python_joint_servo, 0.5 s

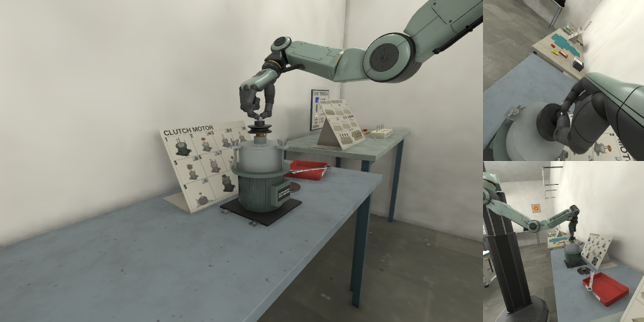R joints -63 46 64 45 -106 -78, 236 623 288, -9 4 -100, -91 41 10, 3, tips 22 39 128, 25 69 130, 8 52 81, -13 49 72. Torso joints 705. Base. Camera -434 366 337, 88 42 -24, 42 -91 -4
arm.servo_j([-1.100, 0.799, 1.124, 0.782, -1.854, -1.359])
arm.gripper.move(0.003)
arm.move_thumb(0.022, 0.039, 0.128)
arm.move_index(0.025, 0.069, 0.130)
arm.move_middle(0.008, 0.052, 0.081)
arm.move_ring(-0.013, 0.049, 0.072)
torso.move(0.705)
base.move(0.000, 0.000, 0.000)

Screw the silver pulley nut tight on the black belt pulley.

arm.servo_j([-1.129, 0.547, 1.593, 0.544, -1.600, -0.706])
arm.gripper.move(0.000)
arm.move_thumb(0.023, 0.046, 0.125)
arm.move_index(0.026, 0.061, 0.126)
arm.move_middle(0.008, 0.053, 0.076)
arm.move_ring(-0.013, 0.051, 0.068)
